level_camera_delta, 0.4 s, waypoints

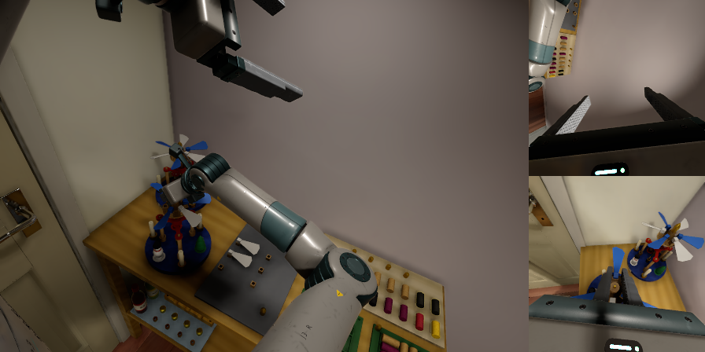R -202 583 588, -52 73 44, 65 0 76, 21. L 38 106 416, 69 44 58, -24 -61 75, 128. Base. Camera 1610, 8 63 77, 99 -12 0

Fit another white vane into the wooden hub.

R500492500499500500500 L500500500 B500500500
